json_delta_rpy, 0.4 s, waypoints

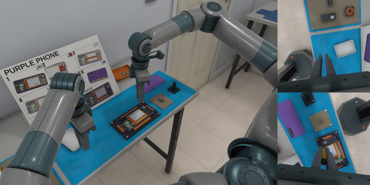R 558 57 927, 0 0 -100, -85 52 0, 14. L 513 372 940, 0 0 -100, 100 -2 0, 13. Base. Camera 83 537 1545, 53 -53 -66, -70 -71 0

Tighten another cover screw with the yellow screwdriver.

{"right": {"position": {"x": 0.1, "y": 0.2, "z": -6.9}, "rotation": {"roll": 0.1, "pitch": 0.0, "yaw": -60.0}, "grip": 0.00}, "left": {"position": {"x": 0.6, "y": 0.1, "z": -0.2}}, "base": {"forward": 0.0, "left": -0.1, "turn_left": 0.0}}
